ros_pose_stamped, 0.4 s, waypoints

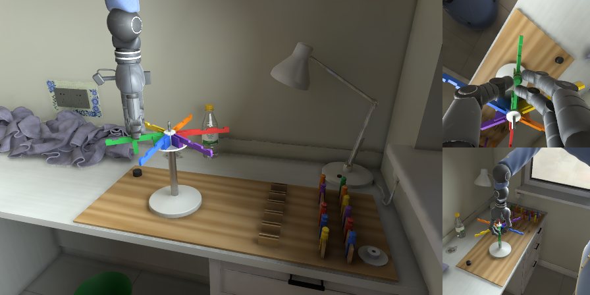R 639 -191 260, 3 5 -100, 85 52 6, 7, tips 0 -16 176, 15 18 178, -15 8 175. Base. Camera -56 -615 558, 88 24 -41, 25 -97 -1
pose: {position: {x: 0.6388, y: -0.1913, z: 0.2602}, orientation: {x: 0.490, y: 0.871, z: 0.031, w: 0.002}}
gripper: {position: 0.0066}
thumb: {thumb_x: 0.0000, thumb_y: -0.0164, thumb_z: 0.1756}
index: {index_x: 0.0152, index_y: 0.0179, index_z: 0.1776}
middle: {middle_x: -0.0152, middle_y: 0.0075, middle_z: 0.1747}
base: {forward: 0.0000, left: 0.0000, turn_left: 0.000}

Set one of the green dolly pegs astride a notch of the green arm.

pose: {position: {x: 0.6388, y: -0.1919, z: 0.2607}, orientation: {x: 0.490, y: 0.871, z: 0.031, w: 0.002}}
gripper: {position: 0.0235}
thumb: {thumb_x: 0.0000, thumb_y: -0.0235, thumb_z: 0.1762}
index: {index_x: 0.0152, index_y: 0.0236, index_z: 0.1782}
middle: {middle_x: -0.0152, middle_y: 0.0218, middle_z: 0.1778}
base: {forward: -0.0001, left: -0.0001, turn_left: -0.001}
